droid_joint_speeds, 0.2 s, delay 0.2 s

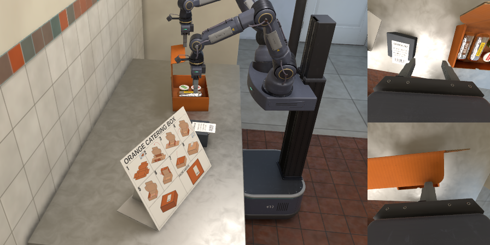R joints -17 42 8 66 -24 82 28, 548 -77 300, 0 0 -100, 1 -100 0, 0. L joints -4 29 -9 88 -18 63 5, 502 273 222, 0 0 -100, 1 -100 0, 69. Torso joints 556. Base. Camera 592 1837 1046, -2 -83 -55, -100 1 2

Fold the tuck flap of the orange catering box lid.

[0.11, 0.12, 0.06, 0.07, -0.09, -0.18, 0.03, 1.00, 0.00, 0.00, 0.00, 0.00, 0.00, 0.00, 0.00, 0.37, 0.000, 0.000, 0.000, 0.00]
